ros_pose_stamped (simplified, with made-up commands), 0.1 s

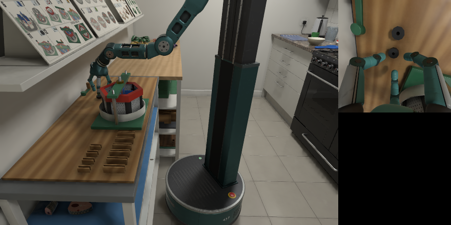R 569 -261 64, 12 -6 -99, -73 68 -13, 50, tips 0 -33 153, 28 16 152, -29 17 153. Base. Camera 670 926 527, -35 -81 -47, -92 40 0
pose: {position: {x: 0.5686, y: -0.2614, z: 0.0642}, orientation: {x: -0.400, y: 0.914, z: -0.051, w: 0.044}}
gripper: {position: 0.0495}
thumb: {thumb_x: 0.0000, thumb_y: -0.0331, thumb_z: 0.1527}
index: {index_x: 0.0284, index_y: 0.0164, index_z: 0.1525}
middle: {middle_x: -0.0289, middle_y: 0.0167, middle_z: 0.1528}
base: {forward: 0.0000, left: 0.0000, turn_left: 0.000}

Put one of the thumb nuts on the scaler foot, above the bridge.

pose: {position: {x: 0.5744, y: -0.2725, z: 0.0515}, orientation: {x: -0.401, y: 0.914, z: -0.042, w: 0.036}}
gripper: {position: 0.0491}
thumb: {thumb_x: 0.0000, thumb_y: -0.0332, thumb_z: 0.1526}
index: {index_x: 0.0283, index_y: 0.0167, index_z: 0.1524}
middle: {middle_x: -0.0288, middle_y: 0.0170, middle_z: 0.1528}
